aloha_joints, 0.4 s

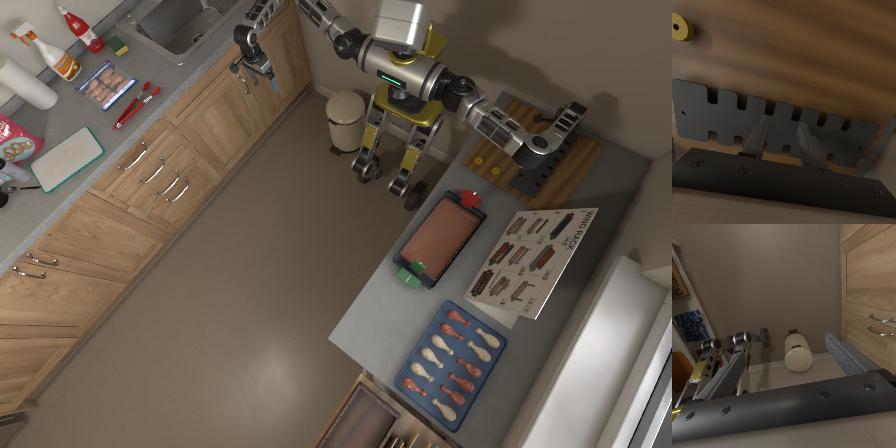R joints 23 115 -16 109 114 -90 11, 308 -458 282, 0 0 -100, 0 -100 0, 110. L joints 93 71 102 100 -88 -75 -85, -146 573 82, -1 0 -100, -100 7 1, 38. Torso joints 392. Base. Camera 858 397 1281, -21 -26 -94, -58 81 -9
[1.619, 1.241, 1.784, 1.745, -1.540, -1.306, -1.492, 0.34, 0.398, 2.000, -0.285, 1.909, 1.989, -1.572, 0.194, 1.00, 0.392, 0.000, 0.000, 0.000]

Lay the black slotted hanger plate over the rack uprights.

[1.646, 1.280, 1.885, 1.712, -1.537, -1.178, -1.498, 0.34, 0.398, 2.000, -0.285, 1.909, 1.989, -1.572, 0.193, 1.00, 0.392, 0.000, 0.000, 0.000]
